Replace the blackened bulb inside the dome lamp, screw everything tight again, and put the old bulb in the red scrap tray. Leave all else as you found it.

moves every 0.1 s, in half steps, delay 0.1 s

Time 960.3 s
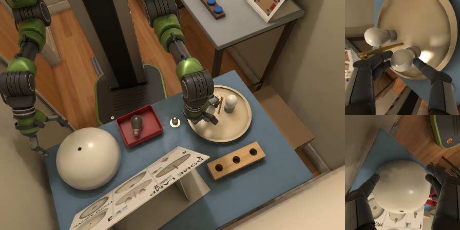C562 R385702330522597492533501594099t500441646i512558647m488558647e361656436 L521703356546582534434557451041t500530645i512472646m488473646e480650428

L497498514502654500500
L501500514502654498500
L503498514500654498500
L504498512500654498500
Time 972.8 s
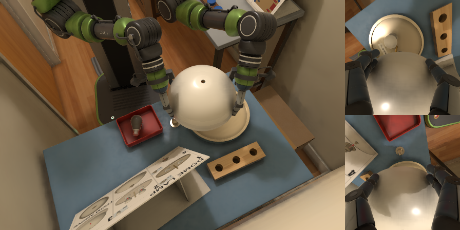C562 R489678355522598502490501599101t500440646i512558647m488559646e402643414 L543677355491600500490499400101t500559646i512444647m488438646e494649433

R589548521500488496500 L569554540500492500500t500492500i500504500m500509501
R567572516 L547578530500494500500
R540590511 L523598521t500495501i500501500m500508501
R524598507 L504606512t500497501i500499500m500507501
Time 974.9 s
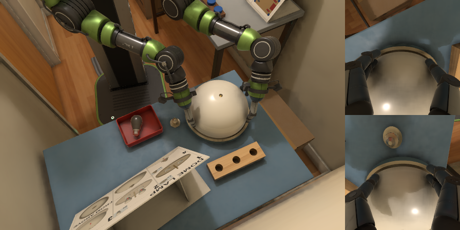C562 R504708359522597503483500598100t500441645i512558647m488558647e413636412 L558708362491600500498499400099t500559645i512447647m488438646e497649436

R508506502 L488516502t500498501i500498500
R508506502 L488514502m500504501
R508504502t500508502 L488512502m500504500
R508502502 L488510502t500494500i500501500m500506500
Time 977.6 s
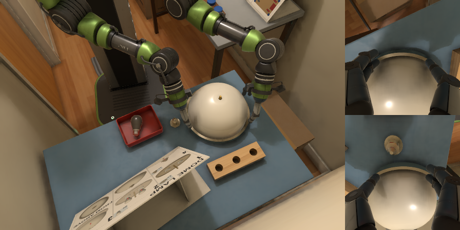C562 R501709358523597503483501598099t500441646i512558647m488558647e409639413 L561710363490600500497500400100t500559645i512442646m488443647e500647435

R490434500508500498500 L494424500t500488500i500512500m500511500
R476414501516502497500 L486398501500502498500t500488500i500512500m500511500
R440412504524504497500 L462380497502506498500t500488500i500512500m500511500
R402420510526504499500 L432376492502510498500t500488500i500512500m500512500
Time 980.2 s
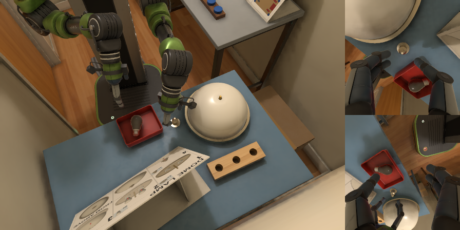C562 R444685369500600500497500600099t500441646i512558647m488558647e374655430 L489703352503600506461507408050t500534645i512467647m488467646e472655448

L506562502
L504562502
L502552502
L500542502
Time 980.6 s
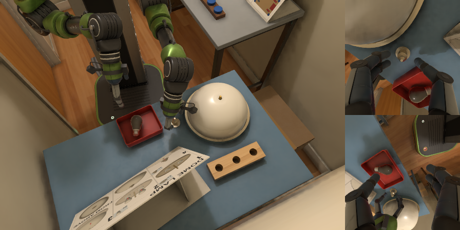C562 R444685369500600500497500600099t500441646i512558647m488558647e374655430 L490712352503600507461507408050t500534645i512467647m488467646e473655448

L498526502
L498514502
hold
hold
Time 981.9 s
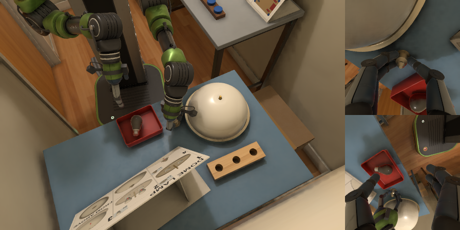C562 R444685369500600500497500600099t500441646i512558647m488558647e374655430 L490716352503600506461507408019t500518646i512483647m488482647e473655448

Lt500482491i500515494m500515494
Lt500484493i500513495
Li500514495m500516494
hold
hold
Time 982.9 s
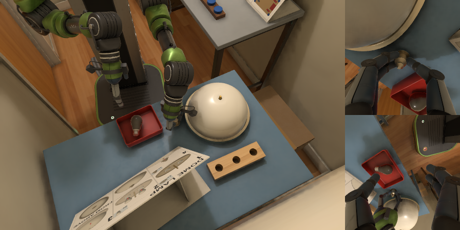C562 R444684369500600500497500600099t500441646i512558647m488558647e374654430 L490715352503600506461507408014t500515644i512485646m488483646e473654448

R498434502e504444498 L498434502e500446500
R498432502e504444496 L498430502e500444500
R500436500e504444498 L500434502e500444498
R500440500e502444498 L500440502t500484493i500514494m500517493e500444498
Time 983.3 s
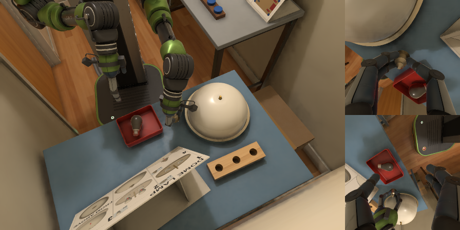C562 R444675369500600500497500600099t500441646i512558647m488558647e374646430 L490706352503600506461507408014t500515644i512485646m488483646e473646448

R498442500e502444498 L500442502t500483493i500515494m500518493e500444498
R498444502e500444500 L498444500t500481492i500516493m500519492e500444498
R498444502e500444500 L498442500t500479490i500518492m500521491e500444498
R498446502e500444500 L498444502t500478489i500519492m500522491e500444498
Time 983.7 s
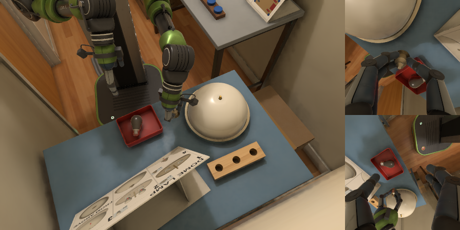C562 R444665369500600500497500600099t500441646i512558647m488558647e375637430 L490697352503600506461507408014t500515644i512485646m488483646e473637448

R498446502e500444500 L498444502i500518492e500444498
R498444502e500444500 L498444502e500444498
R498444502e500444500 L498444502t500481492i500515494m500518493e500444498
R498442502e502444498 L498442502t500485494i500512495m500515494e500444498
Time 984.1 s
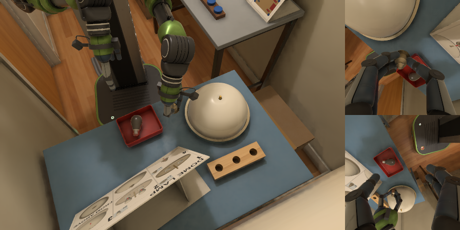C562 R444657369500600500497500600099t500441646i512558647m488558647e374628430 L490688352503600506461507408013t500515644i512486646m488483646e473628448

R498442502e502444498 L498442502e500444498
R498442502e502444498 L498442502t500483493i500513495m500517493e500444498
R498444502e502444500 L498442502t500482492i500514494e500444498
R498448502e500444500 L498446502t500479490i500516493m500520491e500444498
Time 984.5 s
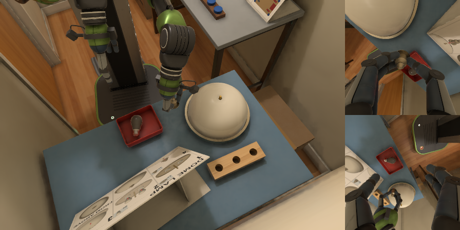C562 R444648369500600500497500600099t500441646i512558647m488558647e375619430 L490679352503600506461507408014t500516644i512486646m488483646e473620448

R498456502e498444500 L498454502t500477489i500518492m500522491e500444498
R498468502e498456500 L498468502e502456498
hold
L500490500t500481491i500515494m500519492
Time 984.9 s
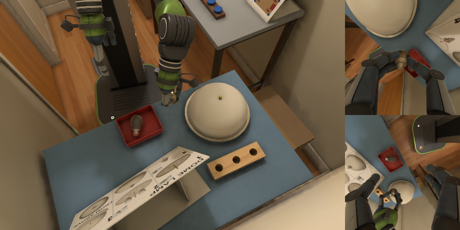C562 R444641369500600500497500600099t500441646i512558647m488558647e374610430 L490672352503600507461507408013t500515644i512486646m488484646e473611448

Lt500485494i500511496m500515494
hold
L498496502
hold
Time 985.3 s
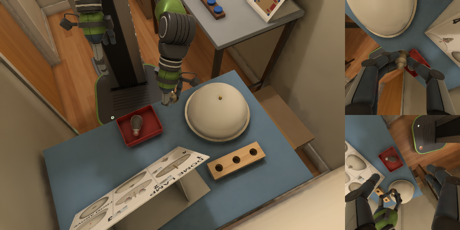C562 R444640369500600500497500600099t500441646i512558647m488558647e374609430 L490671352503600506461507408014t500516644i512486646m488484646e473610448

hold
L520500507500474502500
L548504510500448504500
L585508519500438504500
L613512526500442502500
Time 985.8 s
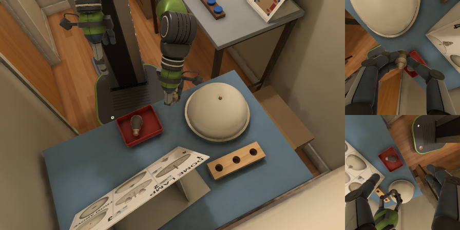C562 R444640369500600500497500600099t500441646i512558647m488558647e374609430 L493671352501600507470507405014t500516644i512486646m488484646e473610448

L631514531500452498500
L637518535500460496500t500482492i500514494m500518492
L627522531500466496500t500479490i500516493m500520491
L607526528500470496500t500477489i500518492m500522490
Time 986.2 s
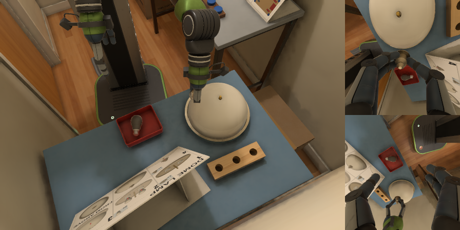C562 R444640369500600500497500600099t500441646i512558647m488558647e374609430 L512674357498600507499507400014t500516644i512486646m488484646e475610448

L573518517500478496500
hold
hold
Lt500482493i500513495m500518493
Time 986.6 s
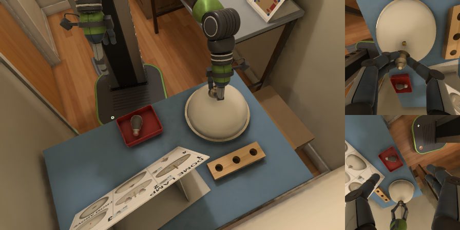C562 R445640369500600500497500600099t500441646i512558647m488558647e374609430 L526677360498600507513507401013t500515644i512486646m488484646e478609446

Lt500485494i500511496m500516494
hold
L500500502
L514506503
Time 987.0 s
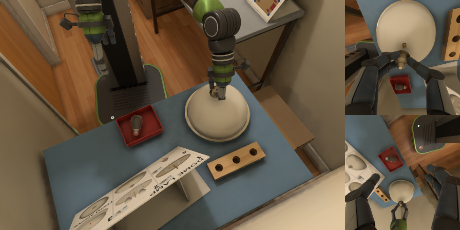C562 R444640369500600500497500600099t500441646i512558647m488558647e374609430 L527677360499600507514507401014t500516644i512486646m488484646e478609446

L530514505
L532522505
L524528503
L512528504
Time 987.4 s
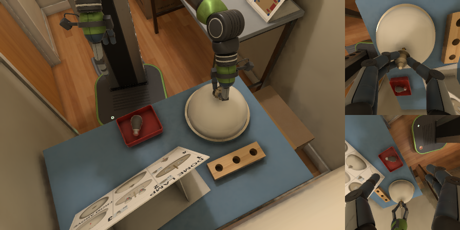C562 R444640369500600500497500600099t500441646i512558647m488558647e374609430 L530679360499600507513507401014t500516644i512486646m488484646e480609445

L504524502
hold
hold
hold
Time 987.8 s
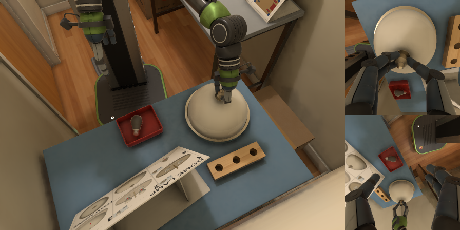C562 R445640369500600500497500600099t500441646i512558647m488558647e374609430 L532684360499600507514507401014t500516644i512486646m488484646e481608443

hold
L496502502500544500500
L496504502500590500500
L494504500500628500500
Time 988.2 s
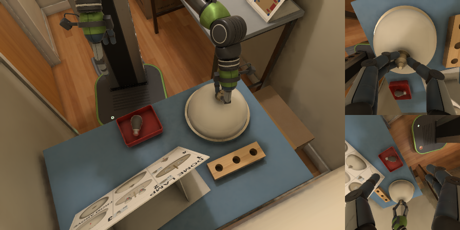C562 R444640369500600500497500600099t500441646i512558647m488558647e374609430 L532684361499600507510507401014t500516644i512486646m488484646e481608443

L494504500500644500500t500482492i500513495m500518492
L494502502500652500500t500479490i500514494m500519491
L494500504498654502500t500476489i500516493m500521490
L494500504500656502500t500477489
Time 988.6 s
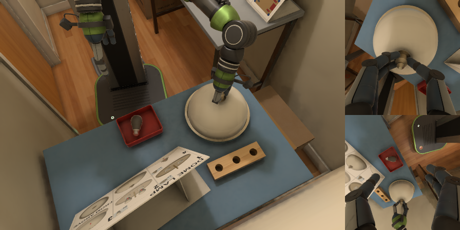C562 R444640368500600500497500600099t500441646i512558647m488558647e374609430 L531685360505600506441508420013t500516644i512487646m488484646e487606437

L496498506500656504500
L496498506502656502500
L498498506502654502500
L498498508502654502500
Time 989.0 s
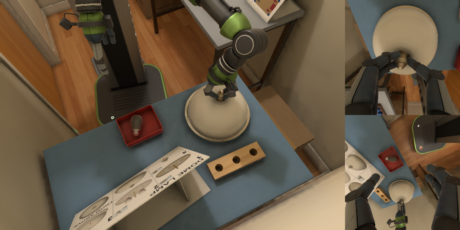C562 R444640369500600500497500600099t500441646i512558647m488558647e374609430 L531685361508600500401508491013t500516644i512487646m488484646e494601428

L500498508504654500500
L500498508504654500500
L502498508504654498500
L502498506504654500500
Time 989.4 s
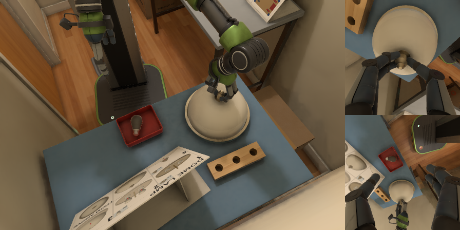C562 R444640369500600500497500600099t500441646i512558647m488558647e374609430 L531685361505600494427508568013t500516644i512487646m488484646e496598420

L504498506502656498500
L504498506502656498500
L504498504502656498500
L504498504502656496500
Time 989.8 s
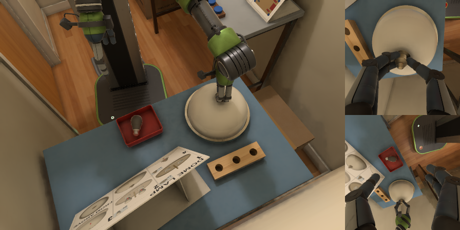C562 R444640369500600500497500600099t500441646i512558647m488558647e374609430 L531685362499600492502508600013t500516644i512487646m488484646e491599420

L504498502502654496500
L504498502500654496500
L504498500500654498500
L504498500500654498500
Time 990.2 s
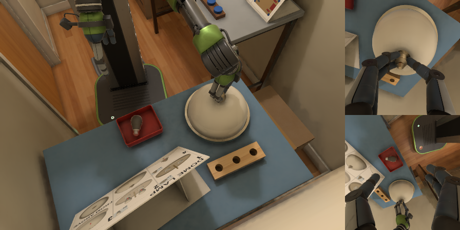C562 R444640369500600500497500600099t500441646i512558647m488558647e374609430 L531685362493600495576508564013t500516644i512487646m488484646e485603428

L502498498500654498500
L500498498498650496500
L500498498498646496500
L500498498496612496500
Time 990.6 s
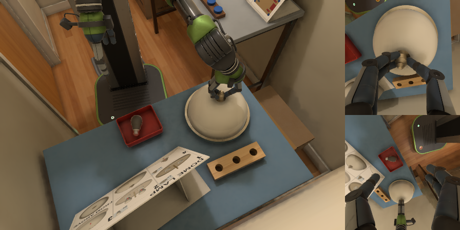C562 R445640369500600500497500600099t500441646i512558647m488558647e374609430 L532685361492600502599509486013t500516644i512487646m488484646e481607438

L500498500498568498500
L500498500498530498500t500478490m500522490
Lt500484494i500511496m500517493
Lt500485494i500510496
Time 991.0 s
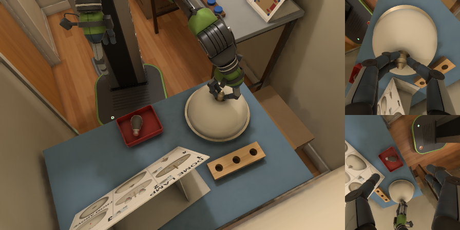C562 R444640369500600500497500600099t500441646i512558647m488558647e374609430 L532685361495600505581507441013t500515644i512487646m488484646e479608442

Lt500483493i500511495m500518492
Li500512495
Lt500492497i500506498m500508497
L500498502500498500500t500501500i500500501m500500501
L498496502500468502500t500502500i500498500m500499500
L498494504500428502500t500503500i500497500m500498500
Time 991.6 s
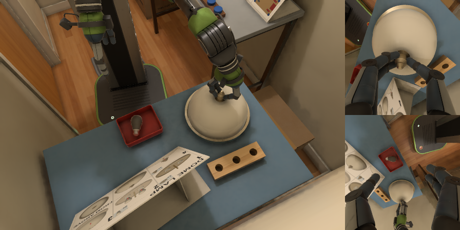C562 R444640369500600500497500600099t500441646i512558647m488558647e374609430 L532685361495600504580507440015t500516644i512486646m488482646e479608442

L498494504500390500500t500504500i500496499m500497499
L498494502500366500500t500508501i500490500m500493500
L498494502500354498500t500508500
L498494502500348498500t500505501
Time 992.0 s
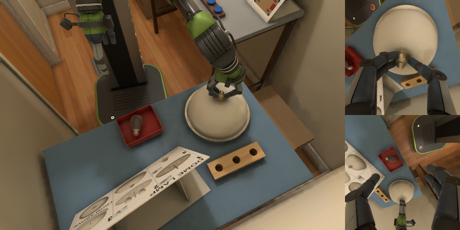C562 R445640369500600500497500600099t500441646i512558647m488558647e374609430 L532685361492600501598508484024t500521645i512481646m488479646e480607438

L498494504502346498500m500498500
L498496504502344498500
L496496504504344500500
L496496504504346500500
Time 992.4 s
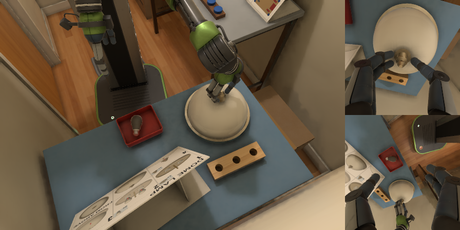C562 R444640369500600500497500600099t500441646i512558647m488558647e374609430 L532685361494600494578508562035t500526646i512474646m488474646e485604429

L496496504504346502500
L496496504502346502500
L496496504502346502500
L494496504502346502500
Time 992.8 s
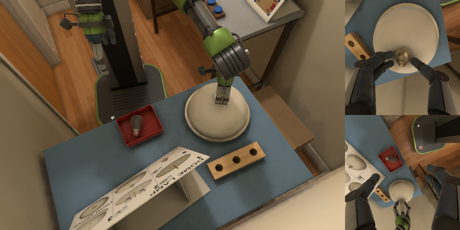C562 R445640369500600500497500600099t500441646i512558647m488558647e374609430 L532685361500600492505508600035t500526646i512474646m488474646e491599420

L494496504502346502500
L494496502500346502500
L494496502500346502500
L496498502498346502500
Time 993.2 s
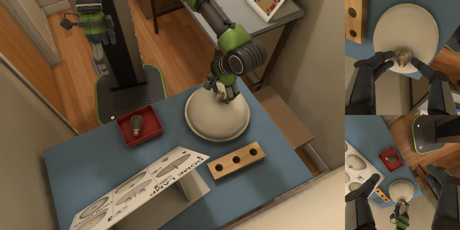C562 R445640369500600500497500600099t500441646i512558647m488558647e374609430 L531684361506600495429508570035t500526646i512474646m488474646e496597420

L496498500498346502500
L496498500498346502500
L496496500498346502500
L496496500498346502500
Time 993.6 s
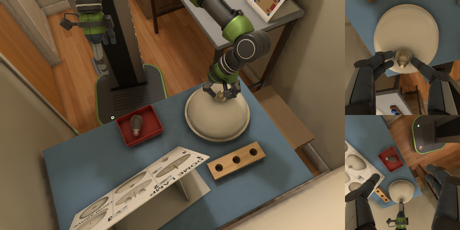C562 R445640369500600500497500600099t500441646i512558647m488558647e374609430 L531684361508600501401508493035t500526646i512474646m488474646e494601427

L498498500498346502500
L498500500496344500500
L500500500496346498500
L500500500498348498500
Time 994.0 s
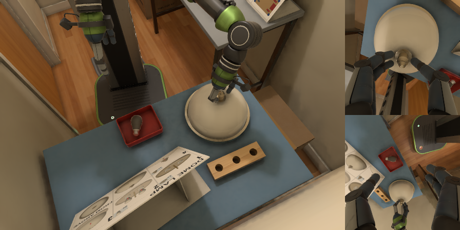C562 R444640369500600500497500600099t500441646i512558647m488558647e374609430 L531684361504600507439508421035t500526646i512474646m488474646e488606437

L500498498496372498500
L498498496496416498500
L498498496
hold
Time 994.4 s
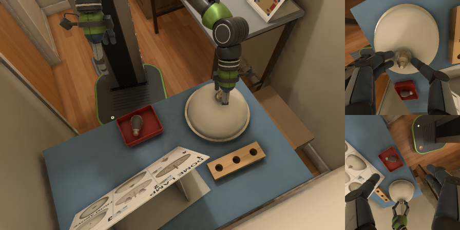C562 R444640369500600500497500600099t500441646i512558647m488558647e374609430 L531685361498600508506508401035t500526646i512474646m488474646e482608443

hold
hold
L498498502500500498500
hold
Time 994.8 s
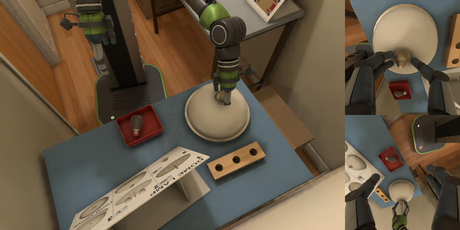C562 R445640369500600500497500600099t500441646i512558647m488558647e374609430 L531685361499600507513507401035t500526646i512474646m488474646e481608443

hold
Lt500492500i500507500m500507500
Lt500488500i500511500m500512500
Lt500488500i500511500
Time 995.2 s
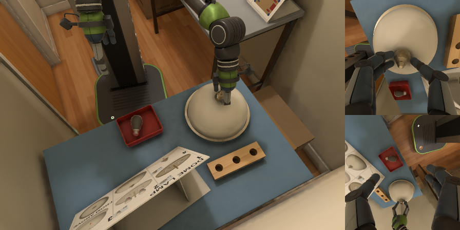C562 R444640369500600500497500600099t500441646i512558647m488558647e374609430 L531685361499600507513507401029t500523646i512477646m488477646e481608443

Lt500494500i500510500m500510500
Lt500501499i500501500m500500499
Lt500489495i500506497m500508497
Lt500479490i500513494m500514494
Lt500471485i500519491m500521491
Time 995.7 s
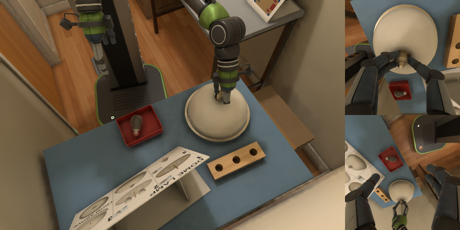C562 R444640369500600500497500600099t500441646i512558647m488558647e374609430 L531685361499600507513507401017t500518646i512484647m488483647e481608443

L498498502500520500500
L496498504500562500500i500519492
L496496506500604500500t500474487
L496498506500632500500
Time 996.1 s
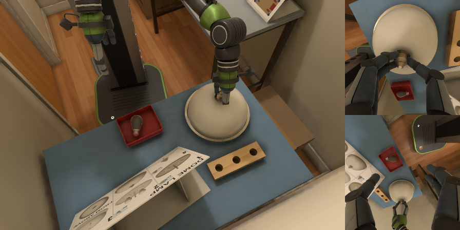C562 R444640368500600500497500600099t500441646i512558647m488558647e374609430 L531685360500600507503507400014t500516645i512485646m488485646e482608443

L496498506500648500500
L496498506498654502500
L498498508498656502500
L500498508500654502500
